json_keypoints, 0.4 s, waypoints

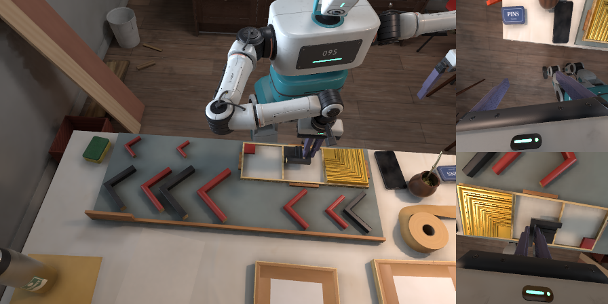R 374 -89 79, 0 -1 -100, -24 -97 1, 14. L 291 365 212, 0 0 -100, 0 -100 0, 128. Base. Camera 871 -448 975, -52 8 -85, 16 99 -1
{"right": {"points": [373.8, -87.8, 199.5, 378.0, -71.9, 79.4, 369.8, -105.1, 79.6]}, "left": {"points": [291.4, 364.7, 331.7, 291.4, 290.7, 211.7, 291.3, 438.7, 211.7]}, "base": [0.0, 0.0, 0.000]}

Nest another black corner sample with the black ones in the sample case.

{"right": {"points": [372.9, -88.3, 191.2, 376.6, -74.1, 71.2, 369.4, -103.3, 71.3]}, "left": {"points": [291.3, 364.7, 331.8, 291.3, 290.6, 211.8, 291.2, 438.6, 211.8]}}
